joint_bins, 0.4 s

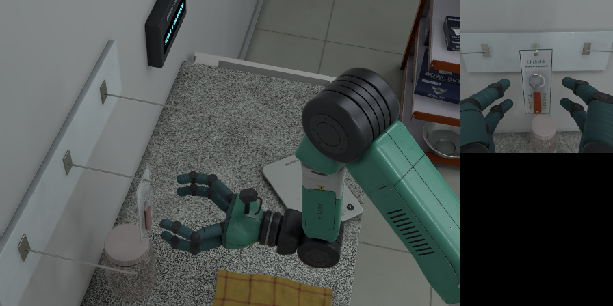R joints 56 50 138 151 97 -94, 462 -380 1146, 89 -46 0, -46 -89 1, 78, tips 18 -47 147, 18 47 147, -18 47 147, -18 -47 147. Torso joints 937. Camera 561 286 2091, -18 -62 -76, -97 24 3

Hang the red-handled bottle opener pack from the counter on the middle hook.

141 130 148 113 145 114 158 128 128 128 128 128 128 128 128 128 128 128 128 128
